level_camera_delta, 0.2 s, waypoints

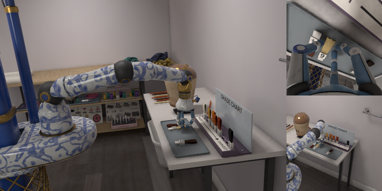R 165 549 1251, -3 100 4, 11 4 -99, 25, tips 0 -38 147, 10 6 147, -10 6 147. Camera 578, -2 29 96, 100 8 0

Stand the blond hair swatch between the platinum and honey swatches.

R500504500500500500500t500500500i500500500m499500500
